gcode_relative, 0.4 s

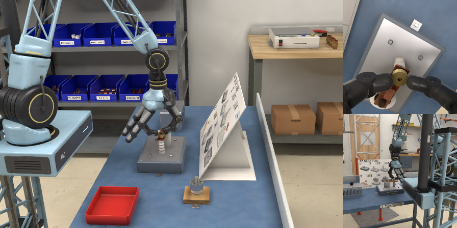R 429 220 922, -1 0 -100, -89 -46 0, 18, tips 0 -22 158, 30 124 157, 0 20 160, -30 125 157. Camera 684 -1120 1520, -15 92 -36, 99 14 -4

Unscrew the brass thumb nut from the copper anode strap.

G91 G1 X0.3 Y-0.3 Z0.0 A0.0 B0.0 C30.8 S1.4
M100 (thumb) 0.0 3.6 -3.3
M100 (index) 0.0 -4.3 3.2
M100 (middle) 0.0 -8.6 -5.5
M100 (ring) 0.0 -6.0 4.9
